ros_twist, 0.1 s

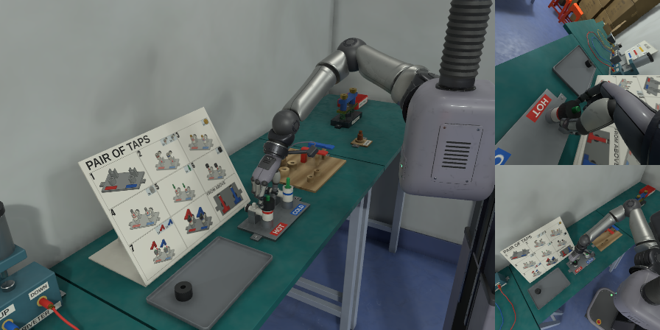R 427 -62 82, 1 -2 -100, 40 91 -2, 22, tips 15 15 105, 12 62 105, 6 38 59, -9 35 53. Base. Camera 228 861 639, 23 -87 -43, -97 -25 -3

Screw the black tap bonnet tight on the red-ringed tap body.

twist: {linear: {x: 0.000, y: 0.000, z: 0.000}, angular: {x: 0.00, y: 0.00, z: 0.00}}
gripper: {position: 0.026}
thumb: {thumb_x: -0.050, thumb_y: 0.009, thumb_z: 0.000}
index: {index_x: 0.047, index_y: -0.004, index_z: 0.000}
middle: {middle_x: 0.000, middle_y: 0.000, middle_z: 0.000}
ring: {ring_x: 0.000, ring_y: 0.000, ring_z: 0.000}
cmd_vel: {linear: {x: 0.000, y: 0.000}, angular: {z: 0.00}}
